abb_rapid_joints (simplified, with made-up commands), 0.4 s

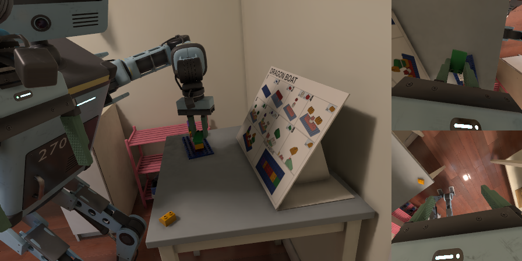R joints 14 133 35 112 130 -81 40, 443 -303 282, 0 0 -100, 0 -100 0, 110. L joints 141 49 -107 121 -83 81 -22, 448 212 106, 0 0 -100, -100 4 0, 30. Torso joints 286. Base. Camera 709 -466 423, -35 86 -39, 94 31 -15
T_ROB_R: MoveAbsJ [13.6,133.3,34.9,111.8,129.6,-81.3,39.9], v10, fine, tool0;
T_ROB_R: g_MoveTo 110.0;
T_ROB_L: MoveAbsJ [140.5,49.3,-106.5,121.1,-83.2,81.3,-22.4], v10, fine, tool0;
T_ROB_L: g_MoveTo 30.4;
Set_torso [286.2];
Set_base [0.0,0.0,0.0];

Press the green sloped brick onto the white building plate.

T_ROB_R: MoveAbsJ [13.3,133.3,34.7,111.9,129.4,-81.0,39.9], v10, fine, tool0;
T_ROB_L: MoveAbsJ [142.9,59.6,-108.5,127.3,-84.0,82.8,1.6], v150, fine, tool0;
T_ROB_L: g_MoveTo 16.7;
Set_torso [288.3];
Set_base [-0.1,0.0,0.0];
